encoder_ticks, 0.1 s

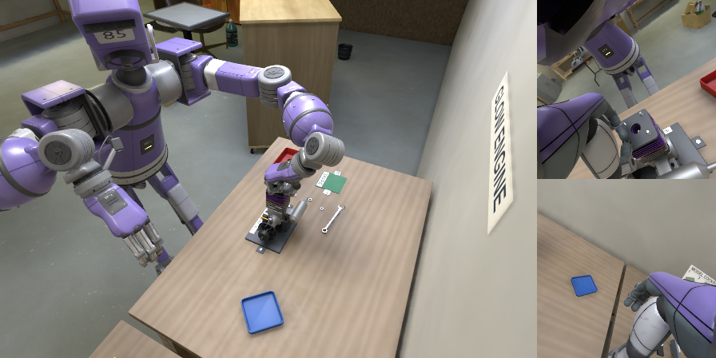R joints 122 80 -75 132 77 -83 53, 428 -273 262, 0 0 -100, 100 -1 0, 69, tips 15 5 125, 21 89 125, 4 89 126, -12 89 122. L joints 119 17 -99 54 128 -108 -123, 512 91 159, 0 0 -100, 96 28 0, 0, tips 17 -36 106, 18 -56 109, 7 -45 63, -10 -43 56. Torso joints 441. Base. Camera 876 -425 796, -46 58 -68, 79 61 -1
3434,2959,1200,3552,2921,1101,2646,69,15,5,125,21,89,125,4,89,126,-12,89,122,3398,2237,923,2660,3503,823,644,0,17,-36,106,18,-56,109,7,-45,63,-10,-43,56,441,0,0,2048

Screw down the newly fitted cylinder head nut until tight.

3434,2958,1200,3552,2920,1101,2647,69,15,5,125,21,89,125,4,89,126,-12,88,122,3394,2262,933,2677,3516,857,711,2,18,-34,106,19,-57,108,7,-45,63,-10,-43,57,441,0,0,2048
